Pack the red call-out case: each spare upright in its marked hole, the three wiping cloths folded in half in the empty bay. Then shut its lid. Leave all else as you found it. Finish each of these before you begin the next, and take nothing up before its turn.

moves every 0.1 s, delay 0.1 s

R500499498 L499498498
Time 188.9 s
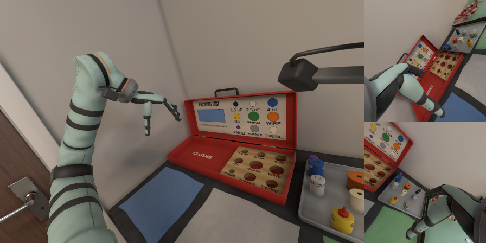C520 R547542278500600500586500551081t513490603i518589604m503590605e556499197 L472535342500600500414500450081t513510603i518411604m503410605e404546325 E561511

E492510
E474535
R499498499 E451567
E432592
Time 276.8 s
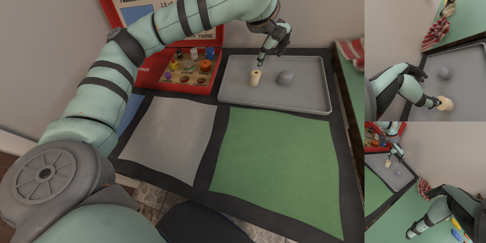C555 R584530259500600500534500594081t513490603i518589604m503590605e602507170 L547573339499600499412499452053t513494605i518428605m503429605e454542330 E538542

L527505493
L519513494
L510520497
L503521499
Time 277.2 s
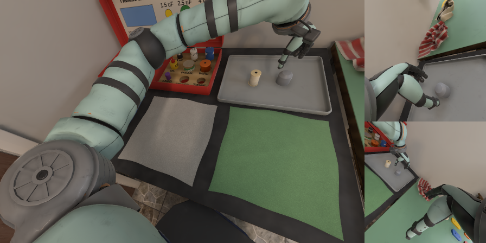C555 R584530259500600500534500594081t513490603i518589604m503590605e602507170 L560577336499600500412499453053t513494605i518428605m503428605e465545328 E538542

L500518499
L499515499
L499512499
L498509500
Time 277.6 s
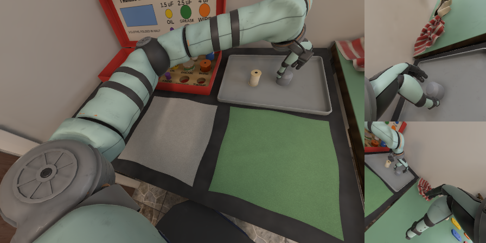C555 R584530259500600500534500594081t513490603i518589604m503590605e602507170 L561586335500600500412500453053t513494605i518428605m503428605e466550328 E538542

L498505500
L499502499
L499500499
hold
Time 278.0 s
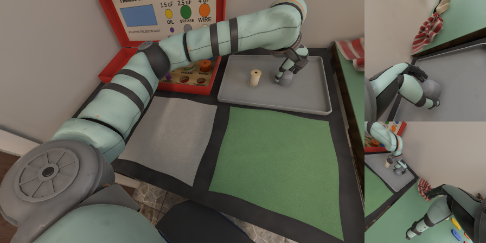C555 R584530259500600500534500594081t513490603i518589604m503590605e602507170 L561589336500600500412500453053t513494605i518428605m503428605e466552328 E538542

hold
Lt500498500i500503500m500503500
Lt500496500i500505500m500505500
Lt500496500i500505500
Lt500496500i500505500m500505500
Lt500496500i500505500m500505500
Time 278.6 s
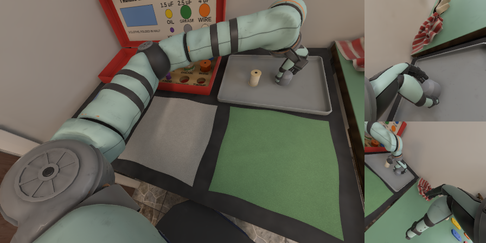C555 R584530259500600500534500594081t513490603i518589604m503590605e602507170 L561589336500600500412500453045t513490605i518433605m503433605e466552328 E538542

Lt500496500i500505500m500505500
Lt500496500i500505500m500505500
Lt500496500i500505500m500505500
Lt500495500i500505500m500505500
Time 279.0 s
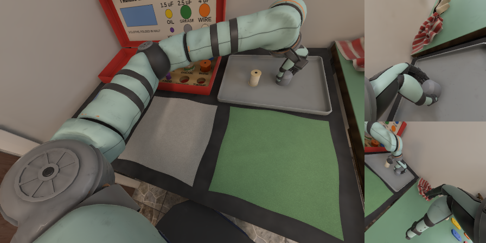C555 R584530259500600500534500594081t513490603i518589604m503590605e602507170 L561589336500600500412500453034t513486605i518439605m503440605e466552328 E538542

Lt500499500i500501500m501500500
Lt500492499i499504499m500501499
Lt501486497i499508498m500503498
Lt501482496i499510497m500505498
Lt501484496
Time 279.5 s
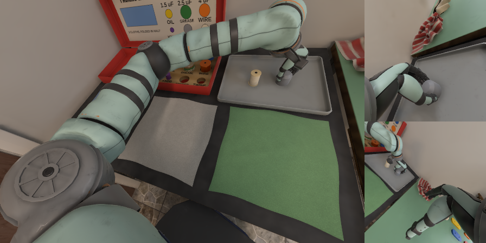C555 R584530259500600500534500594081t513490603i518589604m503590605e602507170 L561589336500600500412500453032t513485605i518440605m503440605e466552328 E538542

Lt501483496i500512497m500507498
hold
Lm501507499
hold
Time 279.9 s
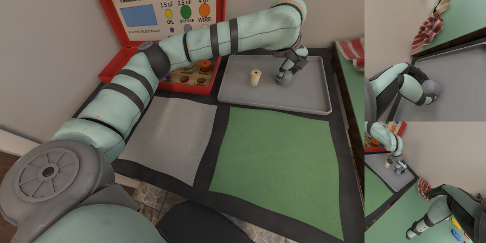C555 R584530259500600500534500594081t513490603i518589604m503590605e602507170 L561589336500600500412500453031t513484604i518441605m503441605e466552328 E538542

L499495500
L499492500
L499488499
L499483499
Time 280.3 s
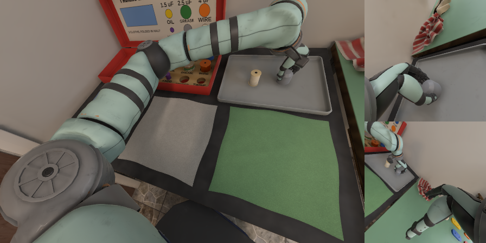C555 R584530259500600500534500594081t513490603i518589604m503590605e602507170 L561588336500600500412500453031t513484604i518441605m504441606e466551328 E538542

L499479499
L498476499
L495473500
L490473501
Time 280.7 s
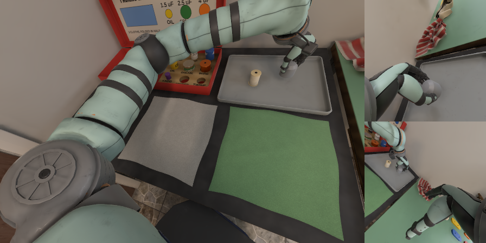C555 R584530259500600500534500594081t513490603i518589604m503590605e602507170 L561580336500600500412500453031t513484604i518441605m504441606e466547328 E538542

L480479503
L470488506
L465494507
L463498508
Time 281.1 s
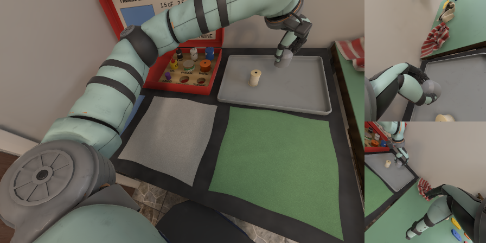C555 R584530259500600500534500594081t513490603i518589604m503590605e602507170 L553571337500600501412501453031t513484604i518441605m504441606e459542330 E538542

L463499508
L463499507
L462499507
L462499507
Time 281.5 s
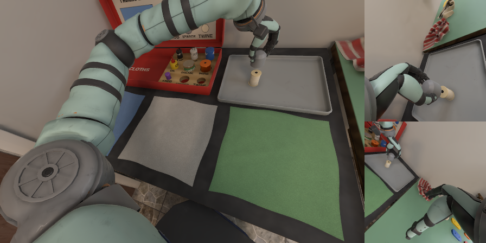C555 R584530259500600500534500594081t513490603i518589604m503590605e603507170 L537571341501600501412501453031t513484604i518441605m504441606e443542331 E538542

L463499507
L463498508t502483496m500507497
L463499508
L463499507
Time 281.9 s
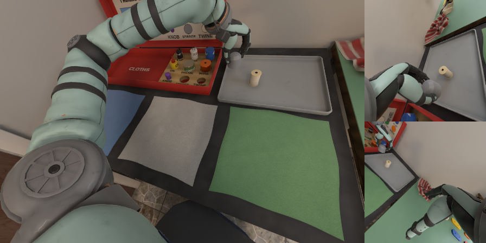C555 R584530259500600500534500594081t513490603i518589604m503590605e603507170 L521571345501600501412501453031t513484604i518441605m504441605e427540328 E538542

L463499507
L463499507
L463498507
L463498507
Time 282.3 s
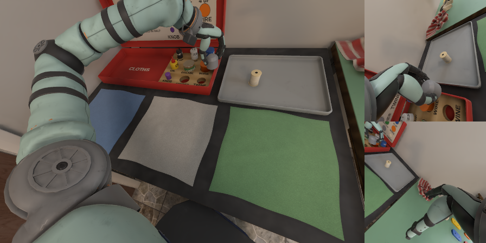C555 R584530259500600500534500594081t513490603i518589604m503590605e603507170 L504571348501600500412501453031t513484604i518441605m503441605e411537322 E538542

L465498507
L467500506
L469503506
L473508505
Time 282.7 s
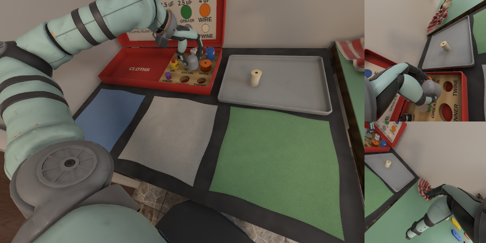C555 R584530259500600500534500594081t513490603i518589604m503590605e603507170 L489571352501600500412501453031t513484604i518441605m503441605e399530313 E538542

L482514503
L491518501
L496518500
L499515499
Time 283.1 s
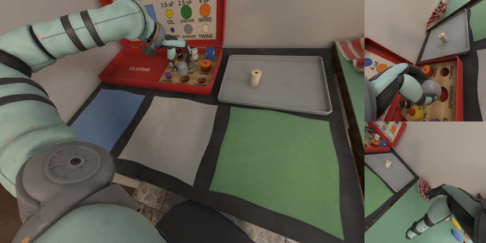C555 R584530259500600500534500594081t513490603i518589604m503590605e603507170 L481578354500600500412500453031t513484604i518441605m503441605e395526309 E538542

L500509498
L499505498
L499502499
hold
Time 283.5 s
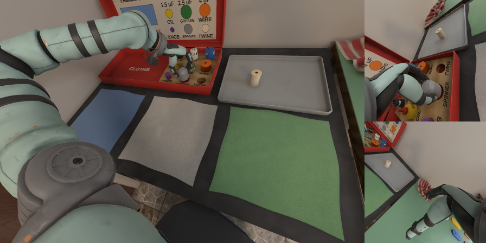C555 R584530259500600500534500594081t513490603i518589604m503590605e603507170 L480583354500600500412500453031t513484604i518441605m503441605e395527309 E538542

hold
hold
L500499499
hold
L500501499
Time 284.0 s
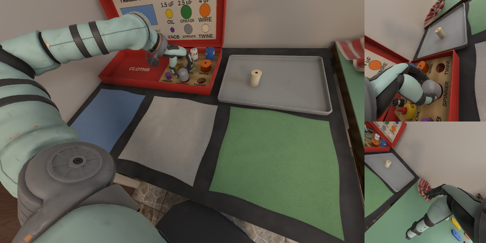C555 R584530259500600500534500594081t513490603i518589604m503590605e603507170 L480584354500600500412500453031t513484604i518441605m503441605e395528309 E538542

L500502499
L500503499
L500503499
L500503499
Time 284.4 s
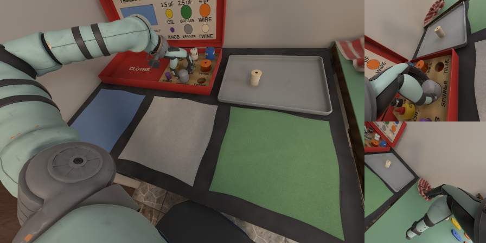C555 R584530259500600500534500594081t513490603i518589604m503590605e603507170 L480585354500600500412500453031t513484604i518441605m503441605e396528309 E538542

L500503499
L500503499
L500503499
L499503499
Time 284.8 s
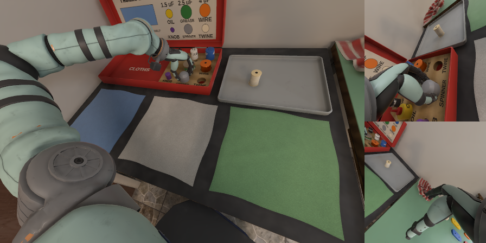C555 R584530259500600500534500594081t513490603i518589604m503590605e603507170 L481588354500600500412500453031t513484604i518441605m503441605e396529310 E538542

L499501499
L500500499
L500499499
hold
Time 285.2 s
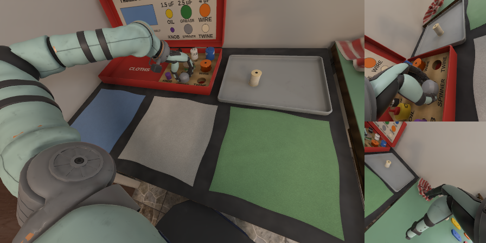C555 R584530259500600500534500594081t513490603i518589604m503590605e603507170 L481589354500600500412500453031t513484604i518441605m503441605e396530310 E538542

hold
Lt501491499i499505499m500503499
Lt501500500i500501500m500501500
Lt500501500i500499500m500499500
Lt500501500i500498500m500498500
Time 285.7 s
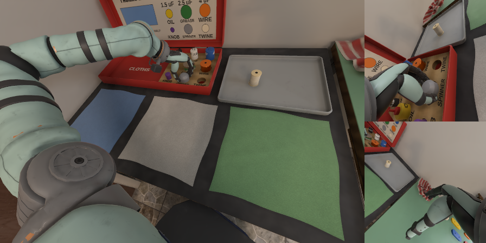C555 R584530259500600500534500594081t513490603i518589604m503590605e603507170 L481589354500600500412500453033t514486605i518440605m503441605e396530310 E538542

Lt500501500i500498500m500497500
Lt500502500i500497500m500497500
Lt499504500i500495500m500494500
Lt499502500i500495500
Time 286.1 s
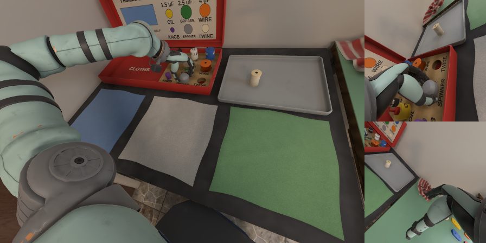C555 R584530259500600500534500594081t513490603i518589604m503590605e603507170 L481589354500600500412500453038t514488605i518437605m503437605e396529310 E538542

Lt499500500
hold
Li499499500
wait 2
L500495499t500501500i500499500m500498500
L500490499
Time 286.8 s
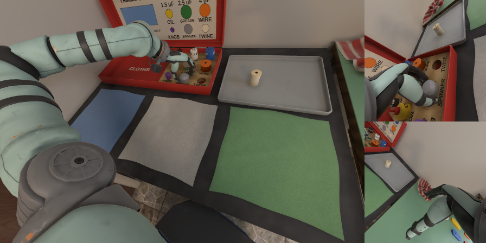C555 R584530259500600500534500594081t513490603i518589604m503590605e603507170 L481589354500600500412500453043t513489605i517433605m503433605e396529310 E538542

L499485499i500499500
L499480498
L501475498
L505472498
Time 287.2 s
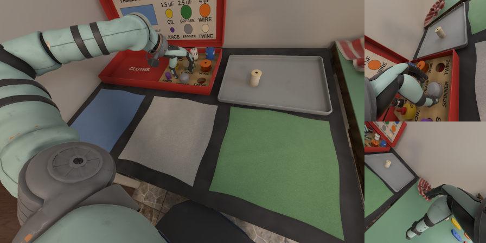C555 R584530259500600500534500594081t513490603i518589604m503590605e603507170 L480583354500600500412500453046t513489605i518432605m503431605e395528309 E538542

L515476495500499500500
L526483492500497500500e517512518
L533491491500496500500
L536496491500496500500
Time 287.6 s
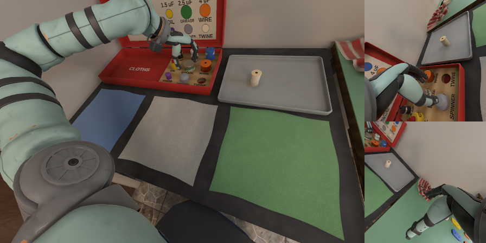C555 R584530259500600500534500594081t513490603i518589604m503590605e603507170 L487573352500600500413500451046t513490605i517432605m503431605e399529313 E538542

L537498490500496500500
L537498489500496500500
L536498489501497499500
L537498490501497499500
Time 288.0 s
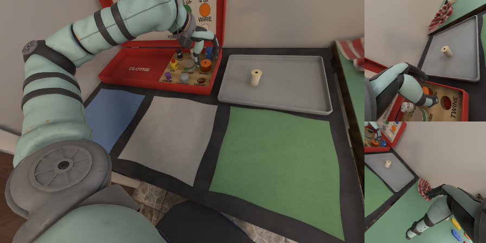C555 R584530259500600500534500594081t513490603i518589604m503590605e603507170 L503573348499600499416499446046t513490605i517432605m503431605e411536322 E538542

L537499490500496500500
L537499489500496500500
L536498489501496499500
L535499490501496499500
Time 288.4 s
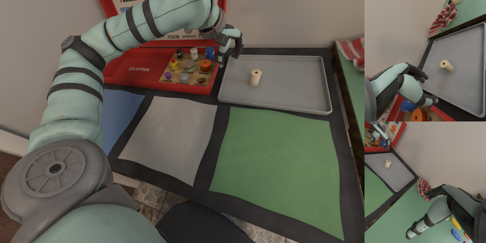C555 R584530259500600500534500594081t513490603i518589604m503590605e603507170 L520573344499600499419499441046t513490605i517432605m503431605e428540329 E538542

L534501490500497500500
L532505491500497500500
L523514494
L512521496
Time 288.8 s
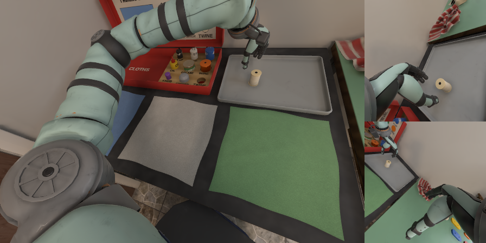C555 R584530259500600500534500594081t513490603i518589604m503590605e603507170 L536574340499600500423499437046t513490605i517432605m503431605e444542331 E538542

L504522498
L500519499
L499513499
L499508499
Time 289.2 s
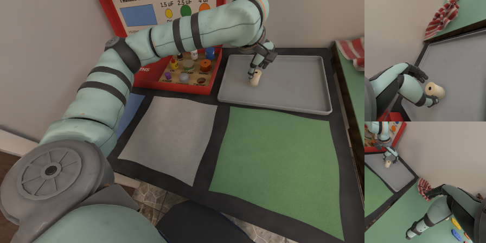C555 R584530259500600500534500594081t513490603i518589604m503590605e603507170 L539584339499600500423499436046t513490605i517432605m503431605e447547331 E538542

L499503499
L499500499
hold
hold
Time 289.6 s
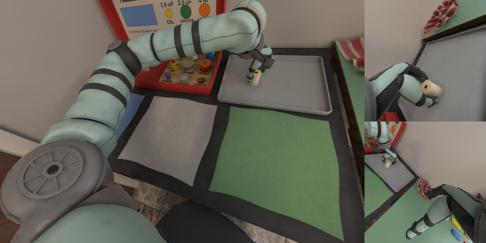C555 R584530259500600500534500594081t513490603i518589604m503590605e603507170 L539586339500600500423500436046t513490605i517432605m503431605e447549331 E538542

Lt500495500i500505500m500505500
hold
Lt500495500i500505500m500505500
Lt500496500i500505500m500505500
Lt500496500i500505500m500505500
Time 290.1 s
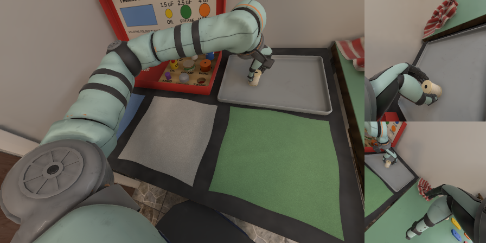C555 R584530259500600500534500594081t513490603i518589604m503590605e603507170 L539586339500600500423500436036t513485605i517437605m503437605e447549331 E538542

Lt500496500i500505500m500505500
Lt500496500i500505500m500505500
Lt500495500i500505500m500505500
Lt500495500i500503500m500505500
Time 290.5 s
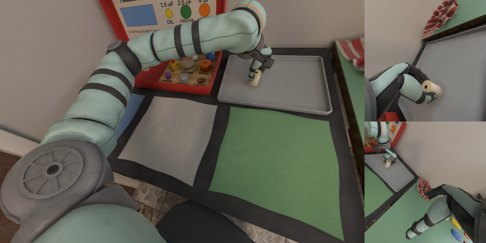C555 R584530259500600500534500594081t513490603i518589604m503590605e603507170 L539586339500600500423500436025t513481605i517443606m503443605e447549331 E538542

Lt500498500m501500500
Lt500492498i500505498m500501499
Lt501486496i500509497m500503498
Lt501482495i500511497m500505498
Lt501484495m500505498
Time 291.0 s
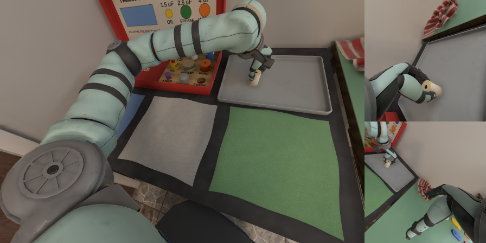C555 R584530259500600500534500594081t513490603i518589604m503590605e603507170 L539586339500600500423500436023t513479605i518444605m503444605e447549331 E538542

Lt501484495i499512497m500506498
hold
hold
L499494499
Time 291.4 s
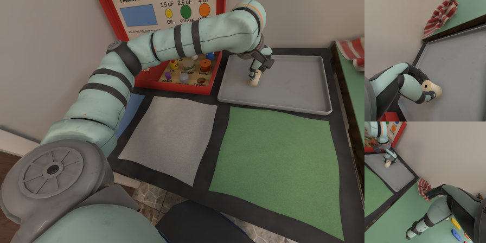C555 R584530259500600500534500594081t513490603i518589604m503590605e603507170 L539586339500600500423500436022t513479604i518444606m503444605e447549331 E538542

L499489499
L499482500
L498476500
L494471500
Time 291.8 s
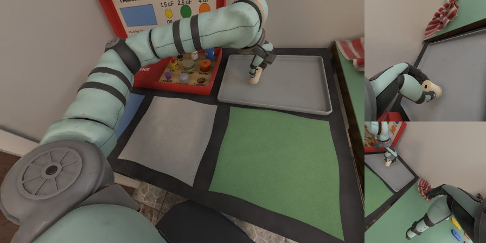C555 R584530259500600500534500594081t513490603i518589604m503590605e603507170 L539582339500600500423500436022t513479604i518444606m503444605e447547331 E538542

L489470501
L477478504
L467488506
L463495507
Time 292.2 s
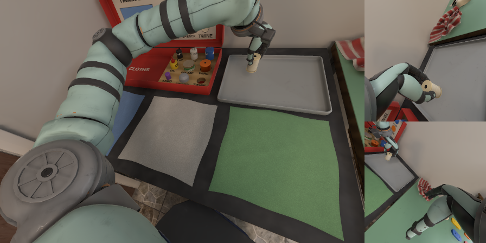C555 R584530259500600500534500594081t513490603i518589604m503590605e602507170 L534571340500600500423500436022t513479604i518444606m503444605e442541331 E538542

L462498507
L462499507
L462499507
L462498507
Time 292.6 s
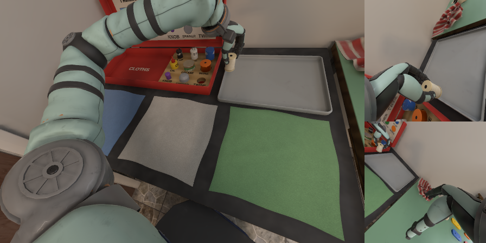C555 R584530259500600500534500594081t513490603i518589604m503590605e603507170 L517570343500600500423500436022t513479604i518444606m503444605e425538328 E538542

L462499507
L465504506
L470510505
L481516503
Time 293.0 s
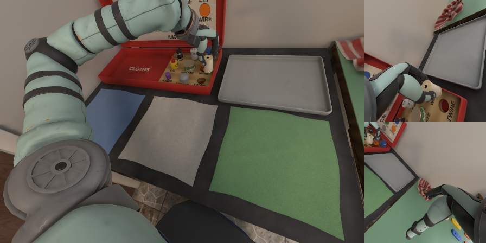C555 R584530259500600500534500594081t513490603i518589604m503590605e603507170 L501571347500600500423500436022t513479604i518444606m503444605e410535321 E538542

L491519501
L497516500
L499510500
L500504499
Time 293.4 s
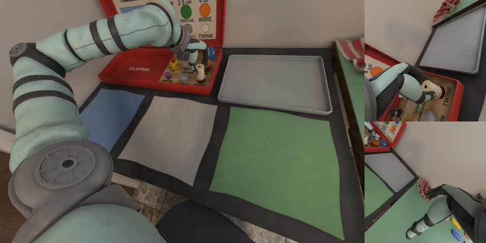C555 R584530259500600500534500594081t513490603i518589604m503590605e603507170 L496579348500600500423500436022t513479604i518444606m503444605e405535318 E538542

hold
hold
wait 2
L500499498
L500501498
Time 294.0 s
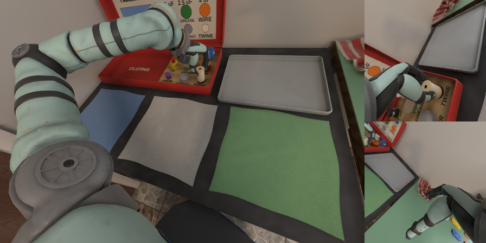C555 R584530259500600500534500594081t513490603i518589604m503590605e603507170 L496581348500600500423500436022t513479604i518444606m503444605e405535318 E538542

L500503499
L500503499
L500503499t502484495
L499504499
